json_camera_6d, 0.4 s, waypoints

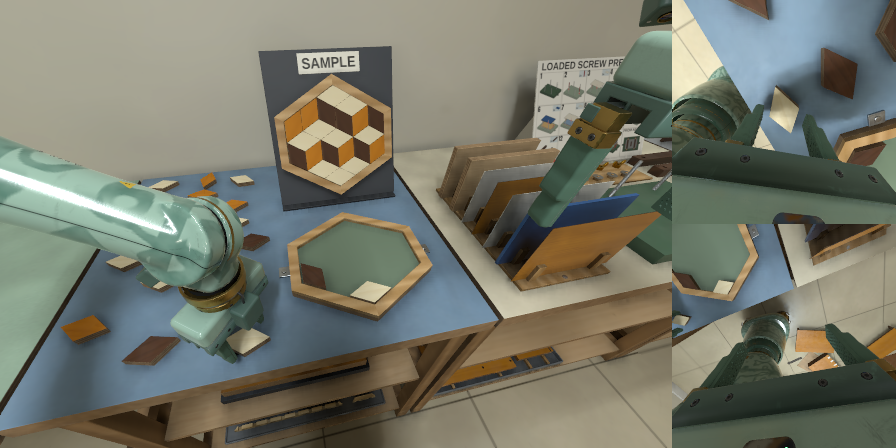R 239 -15 223, 0 73 68, 100 -5 5, 110. L -141 167 392, -1 74 67, 40 -61 68, 55. Base. Camera 421, 0 -73 -68
{"right": {"position": [0.239, -0.015, 0.223], "rotation": [-0.069, -0.678, 0.732, 0.998, -0.047, 0.051], "gripper": 0.110}, "left": {"position": [-0.141, 0.167, 0.392], "rotation": [-0.916, -0.276, 0.292, 0.402, -0.615, 0.678], "gripper": 0.055}, "base": [0.000, 0.000, 0.000]}

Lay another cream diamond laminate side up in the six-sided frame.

{"right": {"position": [0.239, -0.015, 0.223], "rotation": [-0.069, -0.678, 0.732, 0.998, -0.048, 0.051], "gripper": 0.110}, "left": {"position": [-0.142, 0.175, 0.399], "rotation": [-0.916, -0.275, 0.291, 0.401, -0.616, 0.678], "gripper": 0.056}, "base": [0.000, 0.000, 0.000]}
